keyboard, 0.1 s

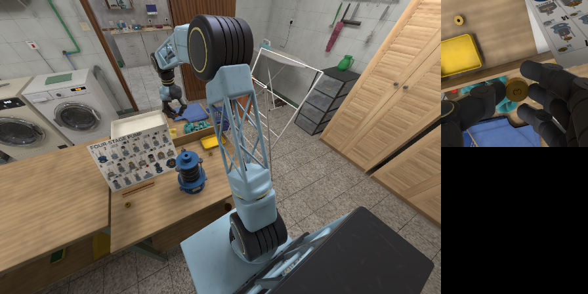R -263 503 741, 0 100 1, -99 0 -12, 24, tips 0 -22 175, 30 15 176, 0 26 179, -30 15 176. Base. Camera 1631, 0 73 68, 100 0 0

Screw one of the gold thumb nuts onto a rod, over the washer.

> d7 r7 s21 x15
